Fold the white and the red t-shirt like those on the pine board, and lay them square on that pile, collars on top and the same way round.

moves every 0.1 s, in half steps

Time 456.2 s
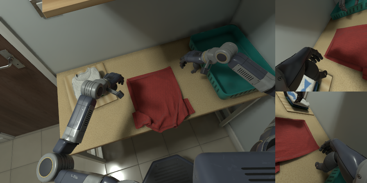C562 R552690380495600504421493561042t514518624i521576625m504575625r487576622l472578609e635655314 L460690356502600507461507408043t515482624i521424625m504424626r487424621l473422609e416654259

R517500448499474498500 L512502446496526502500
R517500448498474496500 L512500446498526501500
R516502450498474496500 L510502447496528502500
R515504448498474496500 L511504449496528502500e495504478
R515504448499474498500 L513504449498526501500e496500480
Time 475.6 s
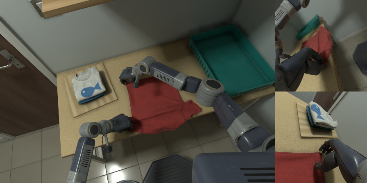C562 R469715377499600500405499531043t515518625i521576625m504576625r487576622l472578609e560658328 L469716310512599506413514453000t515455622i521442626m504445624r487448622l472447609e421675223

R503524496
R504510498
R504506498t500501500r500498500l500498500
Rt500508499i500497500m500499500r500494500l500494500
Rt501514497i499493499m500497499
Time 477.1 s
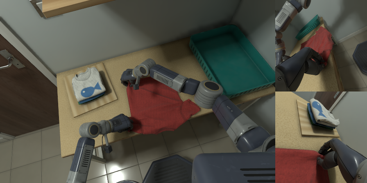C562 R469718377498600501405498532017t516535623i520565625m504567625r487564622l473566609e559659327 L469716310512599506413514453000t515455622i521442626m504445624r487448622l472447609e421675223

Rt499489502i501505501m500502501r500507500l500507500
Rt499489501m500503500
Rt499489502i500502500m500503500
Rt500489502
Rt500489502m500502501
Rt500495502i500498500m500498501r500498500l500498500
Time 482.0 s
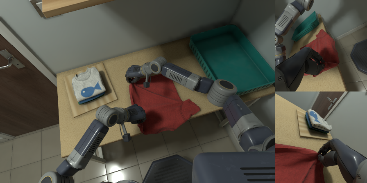C562 R475711378482598505405481526000t516546621i522558625m504556624r487553622l472555609e574663330 L486701314498600499412497452000t515455622i521442626m504445624r488448622l472447609e415662245

R512492500502498508500 L533488507497500504500
R513494502501498506500 L534492509498500505500
R512494500501498506500 L536494508497500506500
R512496500501498506500 L534494509497500506500e509482550
R513498502501498506500 L534496509498500505500e510480547
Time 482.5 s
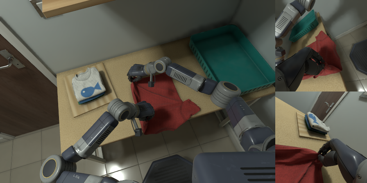C562 R477709379476597506406475524000t516546621i522558625m504556624r487553622l472555609e579666329 L495699317492600496412491453000t515455622i521442625m504445624r488448622l472447609e417659258

R512498500503498505500 L534500509498500505500
R512500500503498505500 L536502508498500505500
R512500500501498506500 L534504509498500505500
R512500500501498506500 L533506507497500504500
R512500500501498506500 L535506506497500504500
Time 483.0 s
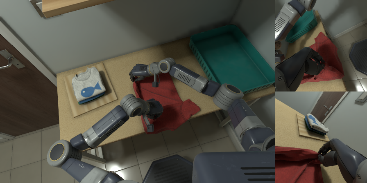C562 R480710380471595507407470522000t516546621i522558625m504556624r487553622l472555609e582669328 L503700319488599493413486453000t515455622i521442625m504446624r488448622l472447609e421656270

R512500500501498506500 L533508507497500506500
R510500501502498508500 L532508508497500506500
R510502501502498508500 L532510508498500505500
R512504500501498506500 L531514506498500505500
R511504499501498506500 L531516506497500506500
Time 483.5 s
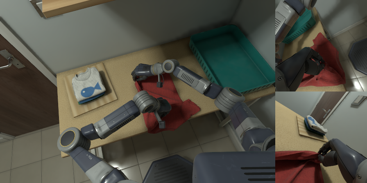C562 R482710381464593507409463520000t516546621i522558625m504556624r487553622l472555609e585673326 L511703322483598491414480453000t515455622i521442625m504446624r488448622l472447609e429655281

R509508500502498508500 L529520507497500506500e527494533
R507508501502498508500 L526522506497500506500
R509510500502498508500 L523522505497500506500
R509510500502498508500 L522524502497500506500
R506510499501498506500 L517522502498500505500
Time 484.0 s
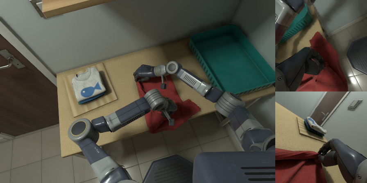C562 R484713381457590508412456517000t516546621i522558625m504556624r487553622l472555609e586678322 L519710324476596487415472454000t515456622i521442625m504446624r488448622l472447609e436655289

R504510498501498506500 L514520501498500505500
R504508498 L510518501
R504506498501500502500 L507512501499500503500
R501500497501500502500
R501498497 L501500497
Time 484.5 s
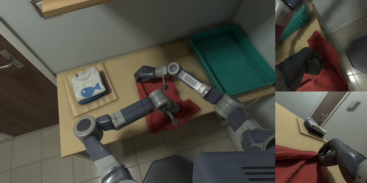C562 R485715381454588509413453516000t516546621i522558625m504556624r487553622l472555609e586680321 L520714324473595486416469455000t515456622i521442625m504446624r488448622l472447609e440656291

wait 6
R498496496
hold
R501498497
hold
hold
L502500499
Rt502514494i498487495 Lt502484493i499513495
R500498500t501505498i499492497m500498499r500502500l500502500 Lt501494498i499508498m500501500r500497500l500497500
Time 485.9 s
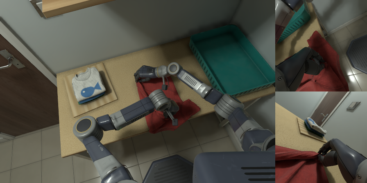C562 R485715381454588509413453516000t516546621i521558625m504556624r487553622l472555609e586680321 L521714324473595486416469455000t515456622i521442625m504446624r488448622l472447609e440656291

Rt500492502i499500499m500503501r500507500l500506500 L502500499t500507501i500501499m500496501r500492500l500494500
R502498499t500488503i500502500m500504501r500507500l501506500 Lt500511502i500498500m500494501r500492500
R504498498t500484503i500505500m500507501r500508500l500507500 L504500498t500515502i500494500m500491501r500491500l500493500
R506498499i500506501r500505500l500506500 L504498498501500497500l500493500
R506498499t500492500i500506500m500506500r500506500l500507500 L504498500t500508501i500494500m500494500r500494500l500492500
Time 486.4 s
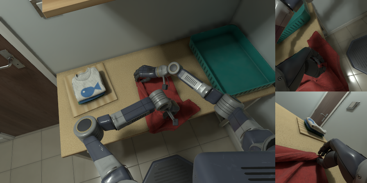C562 R485715382454588509413453516016t515531624i521562625m504562625r487562622l472563609e586680321 L521714324474595486416470455017t515469624i521438626m504437625r488438621l473438609e440656291

R506498499 L504498500t500503500m500497500l500494500
R508498498t500496500i500505500m500505500r500506500l500506500 L506498499502500499500t500504500i500495500m500495500r500495500l500494500
R509498500 L509498500m500497500r500496500
R511496499t500495500i500504500m500504500r500505500l500504500 L509496500503500496500t500504500i500496500m500496500r500495500l500495500
R511494499499502498500i500503500 L510494501503500494500t500503500
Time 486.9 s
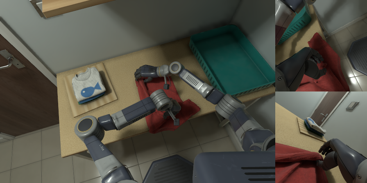C562 R487715382454588509413453516028t515526624i521568625m504569625r487569622l472571609e587680321 L523714325476596487415472454028t515475624i521432625m504432625r487431622l473429609e441657292

R513488500500504496500i500503500m500503500r500503500l500503500e516486509 L513486502503500494500t500503500i500497500m500497500r500497500l500497500
R519476501499504494500t500498500e523480513 L519476501504500491500
R524470503498506492500t500498500i500502500m500502500l500502500 L522470502506500490500t500502500i500498500m500498500r500498500l500498500
R524472503497506490500r500501500 L517470502506498490500r500499500e496494500
R524472503497506490500l500501500 L514472501505498493500t500502500i500499500m500499500r500499500
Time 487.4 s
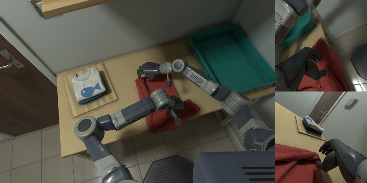C562 R493709383460591509411459521035t515522624i521572625m504572625r487572622l472574609e594676323 L528708326484598491414482453034t515478624i521428625m504428625r487427622l473426609e441656292

R523474504498506492500 L513474502503496494500t500501500
R523474504498504492500t500499500i500501500m500501500r500501500l500501500 L513476502503496496500t500501500i500499500m500499500
R523476504498504492500 L510476501503496496500
R523474505498504492500t500499500i500501500m500501500r500501500l500501500 L510476501503496496500t500501500r500499500l500499500
R523474504498504492500 L511478503503496496500
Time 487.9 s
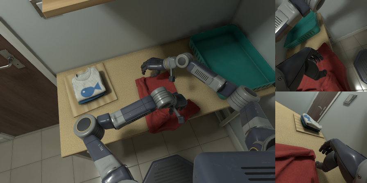C562 R500703385468594509409467526037t515521624i521573625m504573625r487574622l472575609e598671326 L531701327489599493415487449037t515479624i521427625m504427625r487427622l473425609e441655293

R524476503498504492500t500499500i500501500m500501500r500501500l500501500 L510478501503496496500
R525476504498506492500 L508478502503496496500
R523476505498506492500t500498500i500501500m500501500r500501500l500502500 L506480503503496496500t500501500i500499500m500499500l500499500
R523476505498504492500 L504482503503496496500
R524478503498504492500i500501500m500501500r500501500 L503482501503496496500r500499500
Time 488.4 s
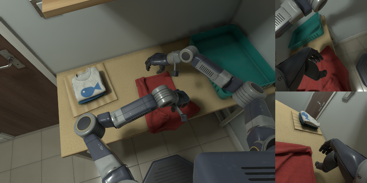C562 R507696387476597508409474531040t515519624i521574625m504574625r487575622l472577609e602665328 L534695329492600495417491446038t515480624i521427625m504426625r487426622l473424609e442654294

R522480502498504492500 L503484501501496497500e498492501
R517484502 L500488500e498492501
R513488502498502496500 L500492500502498499500e497496499
R507492501
L499498498
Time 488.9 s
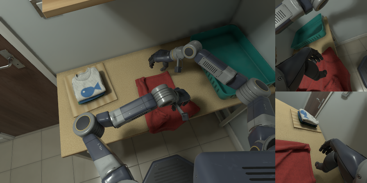C562 R511693388480598507408479534041t515519624i521575625m504575625r487575622l472577609e604662328 L534693329494600496418493443039t515480624i521426625m504426625r487425622l473424609e442652294

hold
hold
R506500499499498498500 L512500500
R512502500501496497500 L523502504
R520504503500496496500 L536506508501500497500
R525510504499494494500 L546510509503500496500
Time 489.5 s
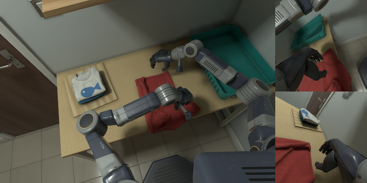C562 R514694388482598506407481532041t515519624i521575625m504575625r487575622l472577609e605662328 L539693331495600496418494444039t515480624i521426625m504426625r487425622l473424609e446652296

R529514507498492492500e500490504 L551516511
R529518507497490490500 L556520511502500499500t500501500i500499500m500499500l500499500e542502523
R528522505497490490500 L553524510503500496500
R523526504498490492500 L546526509503500496500
R519528501500490491500 L538528507503500496500
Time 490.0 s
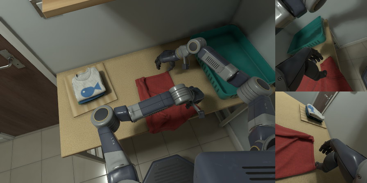C562 R522700391490599503403489524041t515519624i521575626m504575625r487575622l472577609e604660329 L553700334497600498418496444040t515481624i521425626m504425625r487425622l473423609e457655301

R517530502499488489500 L530530504503500496500r500499500
R513532502499490489500 L523532504503500496500
R507532501497490490500 L517534502503500496500
R504536498498492492500 L509536500
R501536497499494494500 L504538498e502516495
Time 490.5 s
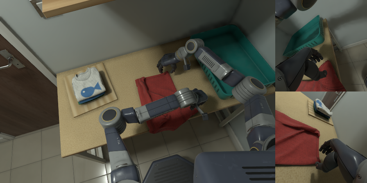C562 R525709391499600500401499514041t515519624i521575626m504575625r487575622l472577609e600661330 L560709336500600499417499444040t515481624i521425626m504425625r487424622l473423609e462661301

R499538498 L501538497502500499500e499514494
R499536498 L499536498e501516493
R498530496 L499530498
R501520497 L499520498
R501508497
